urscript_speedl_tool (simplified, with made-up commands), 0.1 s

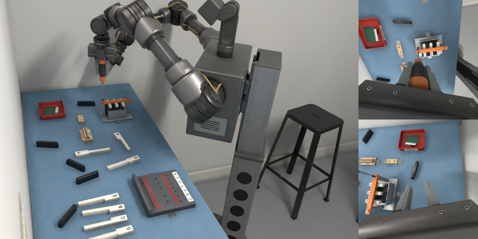R -308 746 1666, -47 81 -36, -60 0 80, 30. L -279 662 1495, 0 100 0, 100 0 1, 29. Base. Camera 892, 4 50 86, 100 -9 0

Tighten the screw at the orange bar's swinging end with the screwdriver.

right: speedl(in_tool([0.000, 0.000, 0.000, 0.00, 0.00, 0.00]), a=5)
right: rq_move(186)
left: speedl(in_tool([-0.005, -0.001, 0.000, 0.02, -0.01, 2.18]), a=5)
left: rq_move(255)
set_base([0.000, 0.000, 0.00])
